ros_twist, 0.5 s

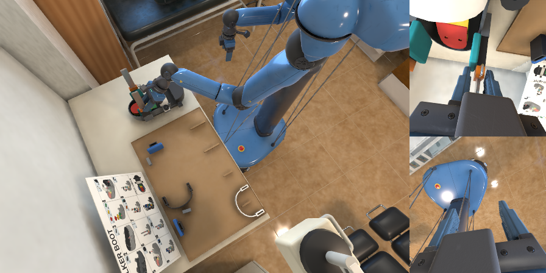R 165 -216 103, 0 0 -100, 0 -100 0, 72. L 616 48 150, 66 22 -72, -31 95 0, 26. Base. Camera 421 591 1121, -5 -34 -94, -98 18 -1

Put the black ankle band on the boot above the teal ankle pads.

right_twist: {linear: {x: 0.000, y: 0.000, z: 0.000}, angular: {x: 0.00, y: 0.00, z: 0.00}}
right_gripper: {position: 0.072}
left_twist: {linear: {x: -0.078, y: -0.020, z: 0.026}, angular: {x: 0.00, y: 0.00, z: 0.01}}
left_gripper: {position: 0.026}
cmd_vel: {linear: {x: 0.000, y: 0.000}, angular: {z: 0.000}}
